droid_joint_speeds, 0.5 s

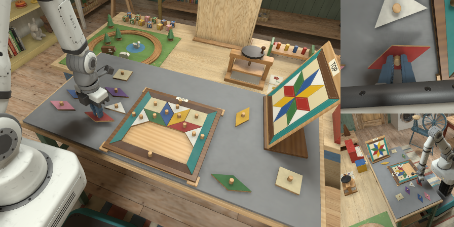R joints 1 31 140 -1 8 16, 393 -8 55, 0 0 -100, -29 -96 0, 12. Torso joints 542. Camera -98 -437 680, 66 21 -72, 30 -95 1

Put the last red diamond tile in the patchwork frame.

[0.58, -0.10, -0.16, 0.00, 0.26, -0.95, 0.94, 0.000]
